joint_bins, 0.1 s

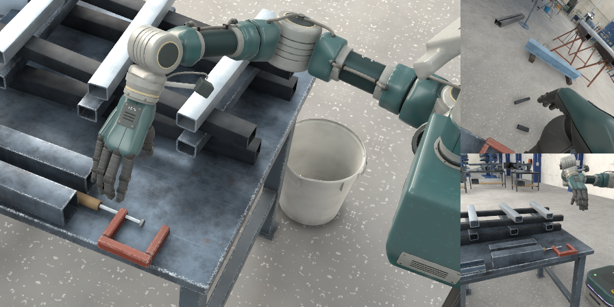R joints 91 12 -72 72 102 -75 -29, 560 142 944, 0 0 -100, 3 100 0, 96, tips 15 -12 123, 21 106 124, 4 106 125, -13 107 122, -28 104 102. Torso joints 532. Camera 158 906 1923, 20 -66 -73, -92 -37 9

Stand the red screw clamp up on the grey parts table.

124 128 128 126 127 130 126 229 128 132 128 128 125 128 128 124 128 128 124 128 128 125 129 128
